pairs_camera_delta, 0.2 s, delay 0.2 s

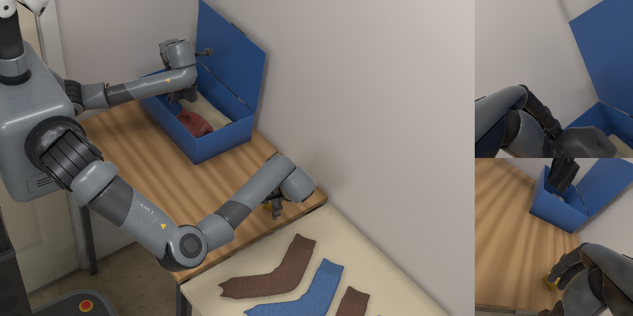R 97 135 1761, -7 71 70, -21 -69 69, 39, tips 17 19 124, 26 75 125, 6 75 124, -15 75 121. L -191 -296 2019, -3 46 89, 40 82 -41, 0, tips 13 -35 123, 24 -51 125, 6 -53 125, -13 -49 122. Base. Camera 2242, 7 -71 -70

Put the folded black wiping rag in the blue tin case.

R: thumb thumb_x=+0 thumb_y=+0 thumb_z=+0 index index_x=+0 index_y=+0 index_z=+0 middle middle_x=+0 middle_y=+0 middle_z=+0 ring ring_x=+0 ring_y=+0 ring_z=+0 | L: position x=-30 y=-4 z=+45 rotation rx=-0.3 ry=-7.3 rz=-5.2 grip=-1 thumb thumb_x=+7 thumb_y=-30 thumb_z=-13 index index_x=-1 index_y=+16 index_z=-8 middle middle_x=+0 middle_y=+10 middle_z=-5 ring ring_x=+0 ring_y=+2 ring_z=-1 | base forward=+0 left=+0 turn_left=+0.0
